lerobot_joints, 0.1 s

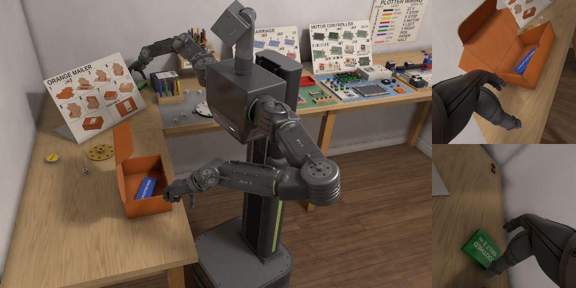R joints 74 105 -113 45 129 -25 -29, 145 -876 916, -13 -19 -97, 67 -74 6, 81, tips 12 -8 104, 20 87 105, 6 87 105, -8 33 55, -18 33 50. L joints 93 78 -108 136 67 -36 18, 404 176 957, 9 -10 -99, -66 74 -14, 68, tips 13 1 105, 20 -80 105, 5 -79 105, -9 -33 56, -18 -33 50. Torso joints 720. Base. Camera 743 947 1769, -43 -70 -57, -85 52 1
{"right_j1.pos": 74.2, "right_j2.pos": 105.4, "right_j3.pos": -113.2, "right_j4.pos": 44.9, "right_j5.pos": 128.8, "right_j6.pos": -25.3, "right_j7.pos": -28.8, "right_grip.pos": 100, "right_thumb_x.pos": 12.4, "right_thumb_y.pos": -7.7, "right_thumb_z.pos": 104.1, "right_index_x.pos": 19.8, "right_index_y.pos": 86.5, "right_index_z.pos": 105.2, "right_middle_x.pos": 5.5, "right_middle_y.pos": 86.5, "right_middle_z.pos": 105.0, "right_ring_x.pos": -8.1, "right_ring_y.pos": 33.5, "right_ring_z.pos": 55.2, "right_little_x.pos": -18.1, "right_little_y.pos": 33.1, "right_little_z.pos": 50.3, "left_j1.pos": 93.2, "left_j2.pos": 78.2, "left_j3.pos": -107.6, "left_j4.pos": 136.4, "left_j5.pos": 66.6, "left_j6.pos": -35.9, "left_j7.pos": 18.5, "left_grip.pos": 84, "left_thumb_x.pos": 12.8, "left_thumb_y.pos": 1.2, "left_thumb_z.pos": 104.6, "left_index_x.pos": 20.2, "left_index_y.pos": -79.7, "left_index_z.pos": 105.4, "left_middle_x.pos": 5.3, "left_middle_y.pos": -79.4, "left_middle_z.pos": 105.4, "left_ring_x.pos": -8.6, "left_ring_y.pos": -33.3, "left_ring_z.pos": 55.8, "left_little_x.pos": -17.7, "left_little_y.pos": -32.5, "left_little_z.pos": 49.8, "t1.pos": 719.9, "forward.pos": 0.0, "left.pos": 0.0, "turn_left.pos": 0.0}

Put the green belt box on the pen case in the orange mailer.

{"right_j1.pos": 78.2, "right_j2.pos": 104.3, "right_j3.pos": -118.7, "right_j4.pos": 43.3, "right_j5.pos": 131.9, "right_j6.pos": -24.4, "right_j7.pos": -31.3, "right_grip.pos": 100, "right_thumb_x.pos": 12.4, "right_thumb_y.pos": -7.7, "right_thumb_z.pos": 104.1, "right_index_x.pos": 19.8, "right_index_y.pos": 86.4, "right_index_z.pos": 105.2, "right_middle_x.pos": 5.5, "right_middle_y.pos": 86.4, "right_middle_z.pos": 105.0, "right_ring_x.pos": -8.1, "right_ring_y.pos": 33.5, "right_ring_z.pos": 55.1, "right_little_x.pos": -18.2, "right_little_y.pos": 32.6, "right_little_z.pos": 50.7, "left_j1.pos": 93.2, "left_j2.pos": 78.2, "left_j3.pos": -107.6, "left_j4.pos": 136.4, "left_j5.pos": 66.6, "left_j6.pos": -35.9, "left_j7.pos": 18.5, "left_grip.pos": 85, "left_thumb_x.pos": 12.6, "left_thumb_y.pos": 1.3, "left_thumb_z.pos": 104.6, "left_index_x.pos": 20.1, "left_index_y.pos": -79.4, "left_index_z.pos": 105.3, "left_middle_x.pos": 5.2, "left_middle_y.pos": -79.1, "left_middle_z.pos": 105.4, "left_ring_x.pos": -8.6, "left_ring_y.pos": -33.4, "left_ring_z.pos": 55.8, "left_little_x.pos": -17.4, "left_little_y.pos": -32.4, "left_little_z.pos": 49.7, "t1.pos": 719.9, "forward.pos": 0.0, "left.pos": -0.2, "turn_left.pos": 0.0}
